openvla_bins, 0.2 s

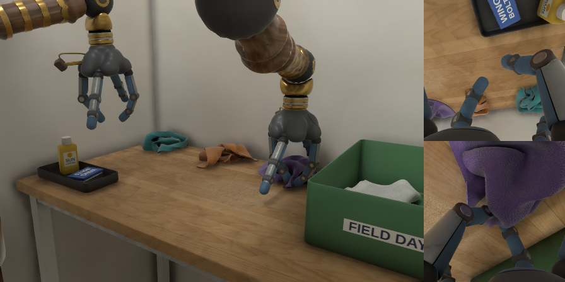R 203 95 904, 0 97 24, 80 14 -58, 4, tips 0 -7 177, 146 0 157, 0 17 180, -146 0 158. L -263 -67 931, 5 95 31, -100 4 4, 36, tips 0 28 179, 146 0 158, 0 -28 179, -145 0 158. Base. Camera 339, 0 -97 -25

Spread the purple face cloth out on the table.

128 127 127 128 128 128 0 128 128 128 128 128 128 128 128 128 128 128 128 128 128 128 128 128 128 47 128 128 128 128 128 128 128 128 128 128 128 128 128 128 128
